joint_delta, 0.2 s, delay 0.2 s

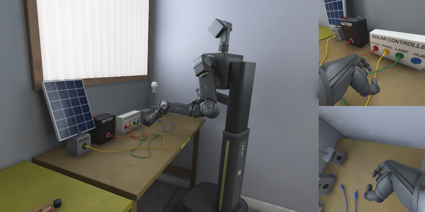R joints -20 16 -24 131 5 -65 116, 362 -50 127, 36 83 -43, 47 -56 -68, 12, tips 14 22 90, 14 57 91, 5 37 62, -8 34 55, -18 32 50. L joints -34 15 24 119 6 -51 82, 337 425 66, 51 -24 -82, -27 -96 11, 12, tips 14 -22 90, 15 -57 92, 5 -36 62, -8 -34 56, -18 -32 50. Torso joints 856. Base. Camera -656 1267 477, 71 -67 -21, -68 -73 4

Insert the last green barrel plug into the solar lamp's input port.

R500500500499499501500501t500500500i500500500m500500500r500500500l500500500 L346639492464647700390499t500500500i501500500m500500500r500500500l500500500 B500500500
